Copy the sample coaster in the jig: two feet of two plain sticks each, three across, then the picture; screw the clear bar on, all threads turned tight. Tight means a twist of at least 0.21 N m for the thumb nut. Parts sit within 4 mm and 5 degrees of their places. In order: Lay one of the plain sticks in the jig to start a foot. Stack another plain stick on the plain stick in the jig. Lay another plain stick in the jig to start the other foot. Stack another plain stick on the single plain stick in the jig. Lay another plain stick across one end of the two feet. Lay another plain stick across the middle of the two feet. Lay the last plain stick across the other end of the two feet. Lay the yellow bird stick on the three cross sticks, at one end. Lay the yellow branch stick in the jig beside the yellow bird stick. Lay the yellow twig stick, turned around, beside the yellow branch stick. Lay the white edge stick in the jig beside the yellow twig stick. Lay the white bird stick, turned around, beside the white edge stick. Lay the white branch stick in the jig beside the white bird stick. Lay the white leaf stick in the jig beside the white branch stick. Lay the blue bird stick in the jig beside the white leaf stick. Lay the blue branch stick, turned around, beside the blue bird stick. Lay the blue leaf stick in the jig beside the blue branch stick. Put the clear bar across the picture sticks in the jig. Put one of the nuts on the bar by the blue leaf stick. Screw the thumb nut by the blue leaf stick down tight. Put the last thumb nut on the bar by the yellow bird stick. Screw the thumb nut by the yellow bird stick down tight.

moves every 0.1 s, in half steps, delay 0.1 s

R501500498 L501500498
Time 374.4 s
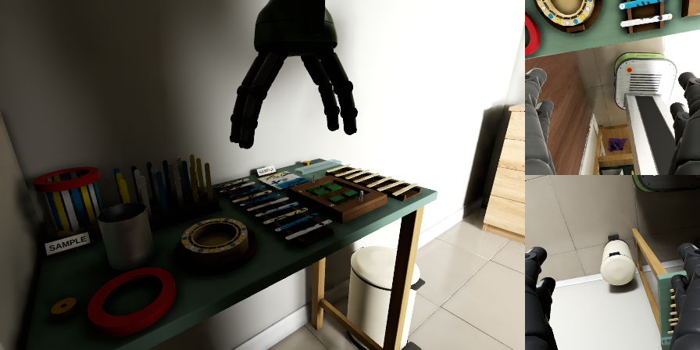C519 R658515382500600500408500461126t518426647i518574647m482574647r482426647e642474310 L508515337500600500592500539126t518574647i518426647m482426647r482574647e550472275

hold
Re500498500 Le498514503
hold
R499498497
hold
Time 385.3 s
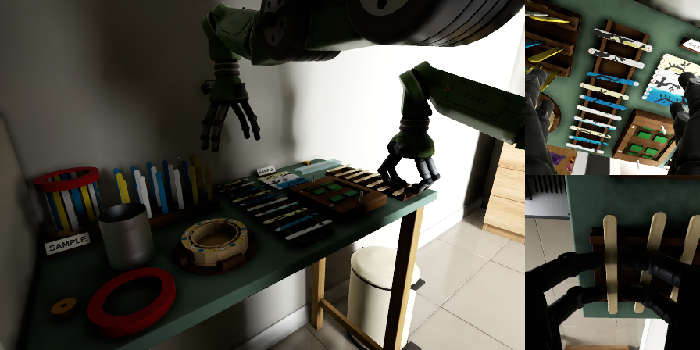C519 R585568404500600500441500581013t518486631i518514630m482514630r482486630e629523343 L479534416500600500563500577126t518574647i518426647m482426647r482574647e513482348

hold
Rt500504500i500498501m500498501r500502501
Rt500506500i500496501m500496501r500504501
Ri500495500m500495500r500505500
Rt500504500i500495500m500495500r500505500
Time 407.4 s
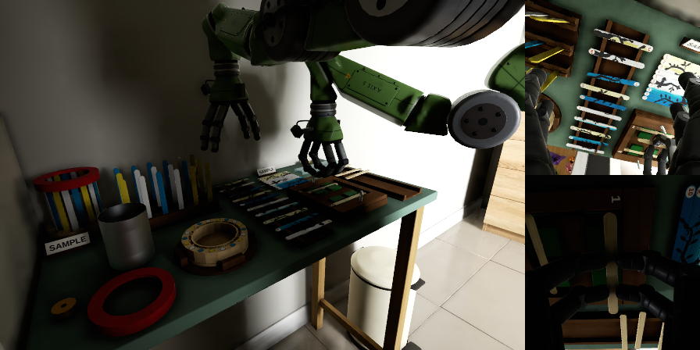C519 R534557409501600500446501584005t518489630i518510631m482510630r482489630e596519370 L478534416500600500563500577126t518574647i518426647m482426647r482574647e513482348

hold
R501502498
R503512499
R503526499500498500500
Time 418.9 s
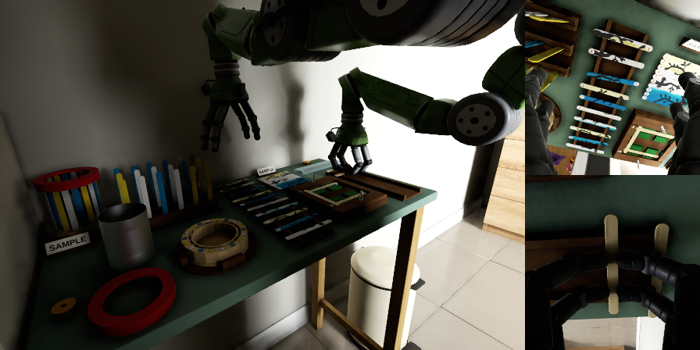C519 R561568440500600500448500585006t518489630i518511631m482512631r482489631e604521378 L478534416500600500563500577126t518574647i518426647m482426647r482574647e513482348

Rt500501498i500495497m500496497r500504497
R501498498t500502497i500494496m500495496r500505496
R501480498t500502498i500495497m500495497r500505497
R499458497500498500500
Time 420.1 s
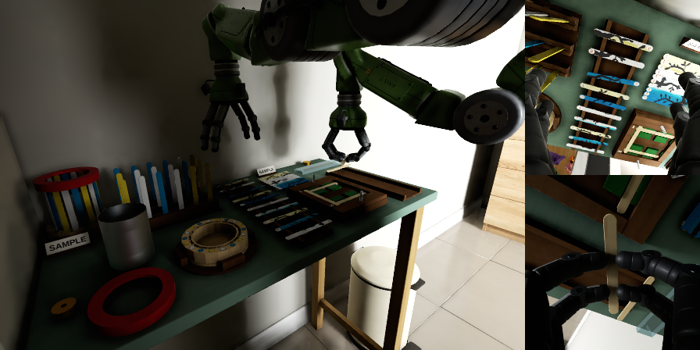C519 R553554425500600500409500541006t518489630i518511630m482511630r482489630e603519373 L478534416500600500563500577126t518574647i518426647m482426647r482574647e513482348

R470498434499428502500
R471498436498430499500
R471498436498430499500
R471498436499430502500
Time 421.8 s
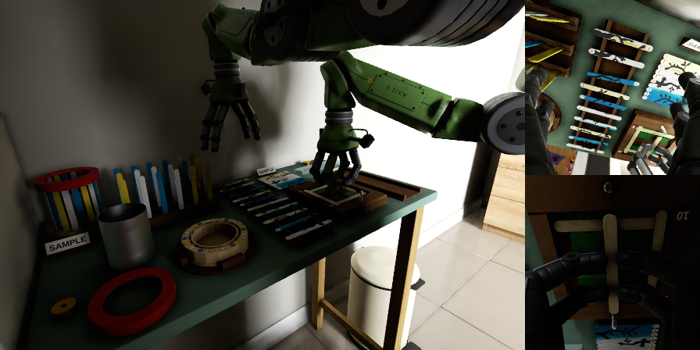C519 R540562399500600500416500446006t518489630i518511630m482511630r482489630e605521363 L478534416500600500563500577126t518574647i518426647m482426647r482574647e513482348

R503514499t500502499i500497498m500497498r500504498
R503506499t500501500i500499500m500499500r500501500
R501502498t500499500i500501500m500501500r500499500
Rt500498500m500502500r500498500
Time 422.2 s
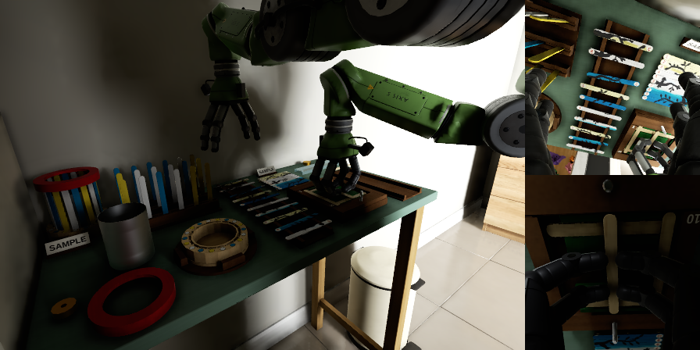C519 R540565399500600500416500446006t518489630i518511630m482511630r482489630e606522363 L478534416500600500563500577126t518574647i518426647m482426647r482574647e513482348

Rt500497500i500503500m500503500r500497500
Ri500503500r500497500
Rm500502500
hold
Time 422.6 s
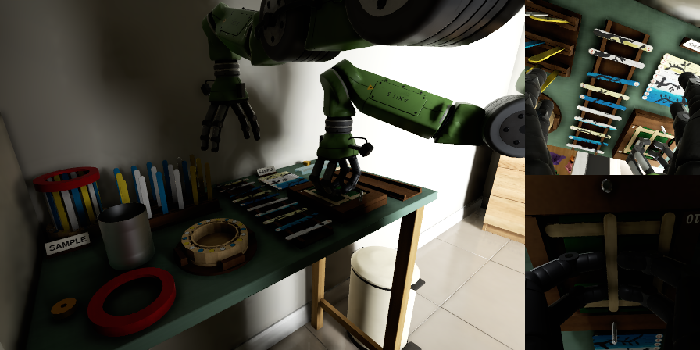C519 R540565399500600500416500446010t518486630i518513631m482513631r482487631e606522363 L478534416500600500563500577126t518574647i518426647m482426647r482574647e513482348

R503496499i500501500
R501480498
R500460500
R502442504500504500500
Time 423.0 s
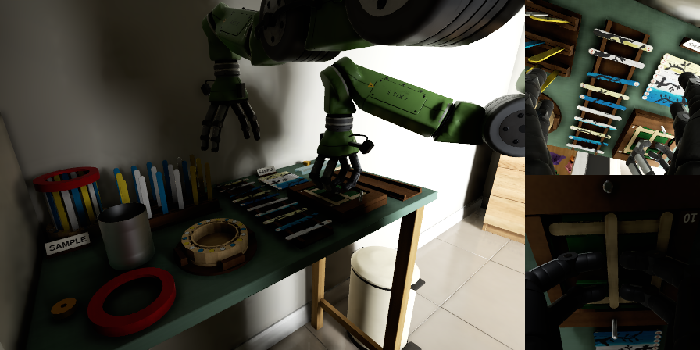C519 R540564399500600500416500446012t518486630i518514631m482514631r482486631e606522363 L478534416500600500563500577126t518574647i518426647m482426647r482574647e513482348

R507438512500510500500
R513456531500528500500
R518482551498544499500
R523498566498558499500
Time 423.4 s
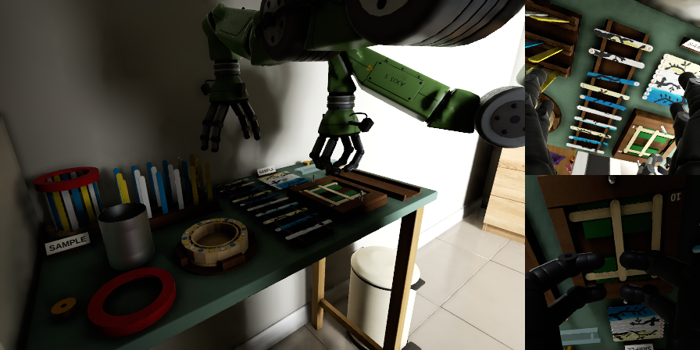C519 R542553404499600500409499458012t518486630i518514631m482514631r482486631e603518365 L478534416500600500563500577126t518574647i518426647m482426647r482574647e513482348

R526502576501564498500
R526502578501568498500
R526502578500568500500
R526502576502568501500
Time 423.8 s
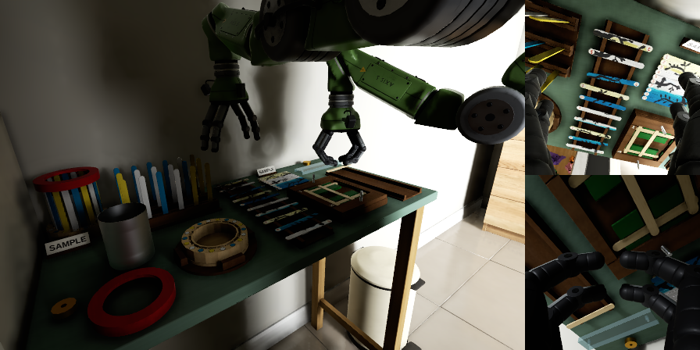C519 R546553418500600499400500497012t518486630i518514631m482514631r482486631e601518371 L478534416500600500563500577126t518574647i518426647m482426647r482574647e513482348

R528502577503568499500
R528500577501568498500
R528502577501566498500
R526502576502566501500
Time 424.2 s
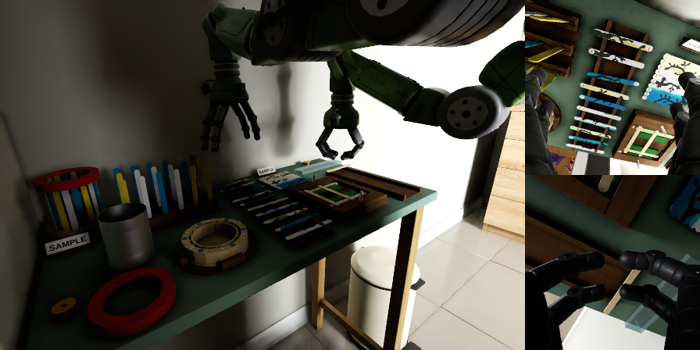C519 R552554436500600499413501550012t518486630i518514631m482514631r482486631e599518379 L478534416500600500563500577126t518574647i518426647m482426647r482574647e513482348

R525508570502562501500
R519526554502550501500
R514546536503534499500
R509548516503518499500
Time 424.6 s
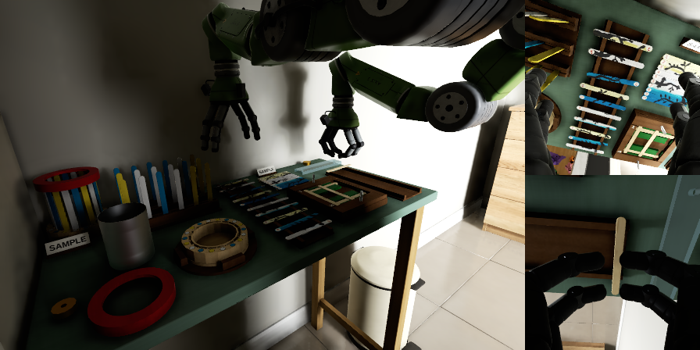C519 R557559449500600499439501580012t518486630i518514631m482514631r482486631e598516387 L478534416500600500563500577126t518574647i518426647m482426647r482574647e513482348

R503534502
R499516497
R499506497
hold
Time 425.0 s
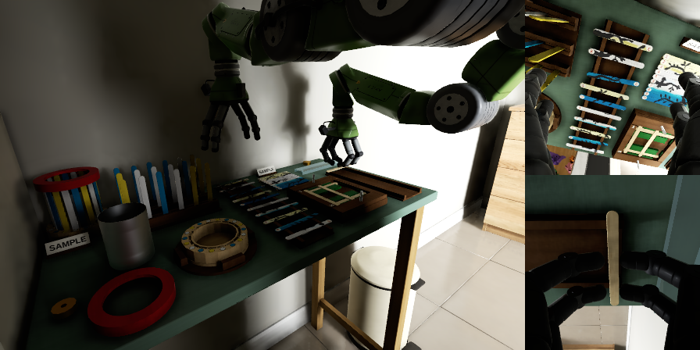C519 R557565451500600500444500583012t518486630i518514631m482514631r482486631e599516387 L479534416500600500563500577126t518574647i518426647m482426647r482574647e513482348

hold
R501504498
R498510499
R498514499
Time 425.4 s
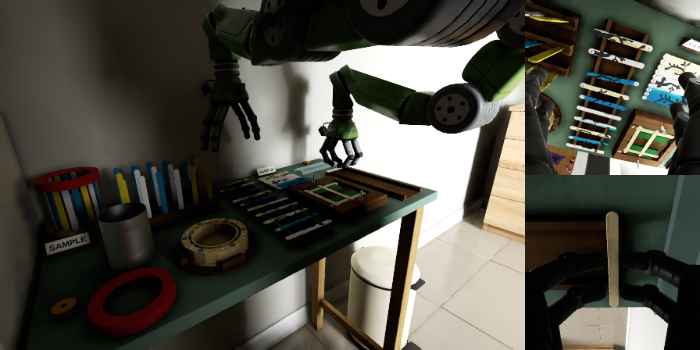C519 R557566451500600500443500582012t518486630i518514631m482514631r482486631e599516387 L478534416500600500563500577126t518574647i518426647m482426647r482574647e513482348

R498510499500500500500t500503500i500497500m500497500r500503500
Rt500505500i500495500m500495500r500505500
R501502498
Rt500504500i500495500m500495500r500505500
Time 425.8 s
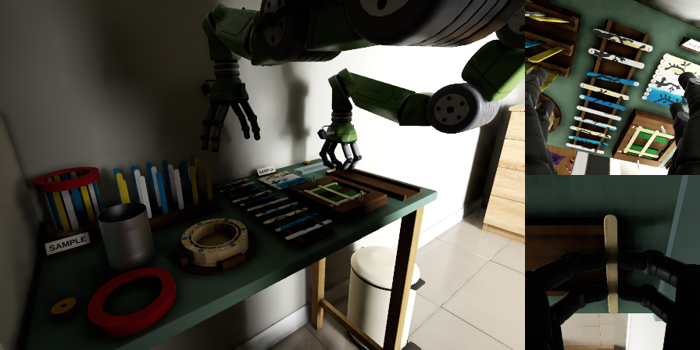C519 R557568451500600500443500582006t518489630i518512631m482511630r482489630e599516387 L478534416500600500563500577126t518574647i518426647m482426647r482574647e513482348

Rt500499500i500499500m500499500r500501500
R501502498t500501499i500496498m500496498r500504498
R501500498t500502497i500494496m500495496r500505496 L501498498500502500500t500497500i500503500m500503500r500497500
R501482498t500502498i500495497m500495497 L505498493500516500500t500492500i500509500m500509500r500491500
R502460497 L508498488500536500500t500488500i500512500m500512500r500488500
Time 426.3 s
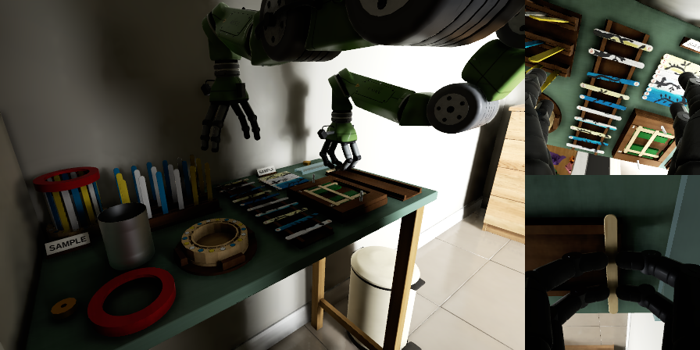C519 R557568451500600500443500582006t518489630i518511631m482511631r482489631e599516387 L478534416500600500564500577126t518573647i518427647m482427647r482573647e513482348

R501436488500490500500 L514498483500558500500t500489500i500511500m500511500r500489500
R498430474500478500500 L519498476500576500500t500492500i500511500m500511500r500489500
R494450455500458500500 L521500473500588500500t500494500i500511500m500511500r500489500
R493476439498442499500e498502489 L521500473500594500500t500495500i500511500m500511500r500489500e511528483
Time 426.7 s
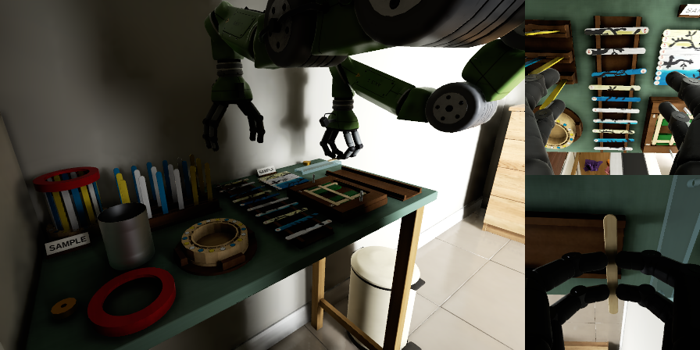C519 R557557449500600500438500578006t518489630i518511631m482511630r482489630e598516387 L481534413500600500588500548104t518560647i518440647m482440647r482560647e515485345

R491494431498434499500 L521498473500598500500t500495500i500511500m500511500r500489500e511532483
R488498429500432500500 L521500473500598500500t500493499i500511496m500511496r500489496
R492500427500430500500 L521500473498598499500t500492499i500511492m500511492r500489492
R492498427498430499500 L521500473498596499500t500491500i500512487m500512487r500488487
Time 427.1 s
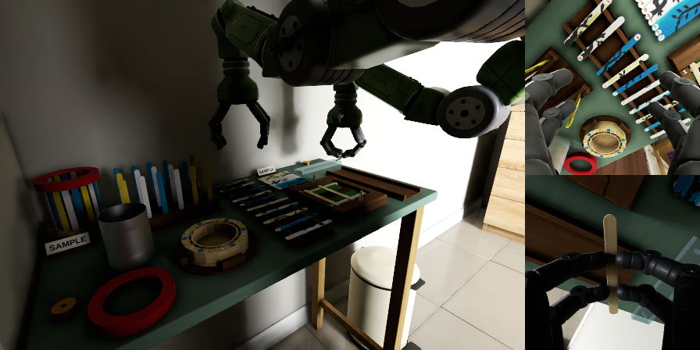C519 R555554436500600500410500544006t518489630i518511631m482511630r482489630e600518379 L485533408499600501598501481084t518553647i518454646m482454646r482546646e518491340

R492498429498430499500 L520498477500586500500t500491497i500512487m500512487r500488487
R492498429498432499500 L518500481500574500500t500491494i500511491m500511491r500489491
R491498428499432502500 L513500485498556499500t500491491i500511496m500511496r500489496
R491498431499432502500 L508500488498536499500t500490488i500510499m500510499r500490499
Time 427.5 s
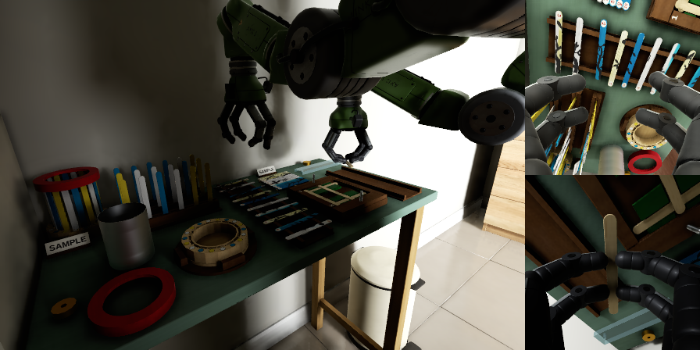C519 R553554421500600500400500496006t518489630i518511631m482511630r482489630e604519371 L489534403500600501569501427057t518542644i518469632m482469632r482531632e520494336

R492502437500436500500 L503498495500518500500t500489490i500512500m500512500r500488500
R494506445498446499500 Lt500491494i500508500m500508500r500489500
R497514462498466499500 Lt500493497r500494499
R499520480499484502500 L501500498t500495499i500504499m500504499r500496499
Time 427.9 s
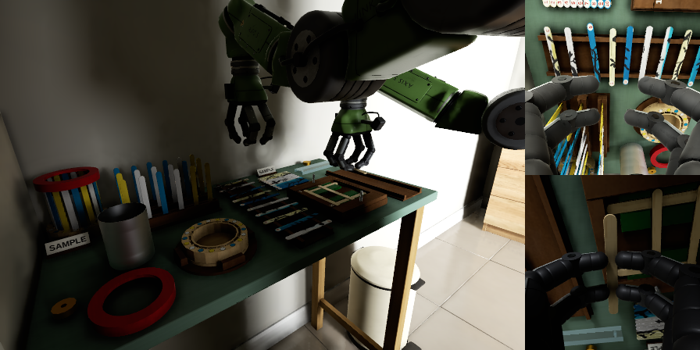C519 R551554408500600501412500452006t518489630i518511631m482511630r482489630e608519364 L490534402500600500555500416032t518529632i518481631m482481631r482518631e521495335

R500516493499494502500e511480491 Lt500495500e502472497
Re509464494 Lt500493500r500499500e502470497
Lt500493500
Lt500493499i500501500m500501500
